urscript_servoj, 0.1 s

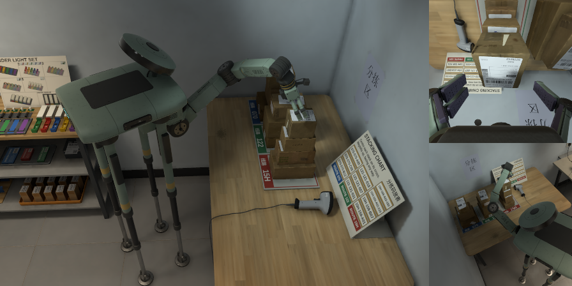R joints -2 119 64 78 87 102 -52, 664 -391 409, 40 -24 -88, 50 86 -1, 120. Torso joints 586. Base. Camera -353 -1283 1438, 39 61 -69, 84 -54 -1
servoj([-0.0364, 2.0793, 1.1204, 1.3685, 1.5211, 1.7719, -0.9005])
rq_move(0)
set_torso([0.586])
set_base([0.000, 0.000, 0.0000])

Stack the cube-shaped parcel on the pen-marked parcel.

servoj([-0.0942, 2.0938, 1.0375, 1.4798, 1.4756, 1.8269, -0.9806])
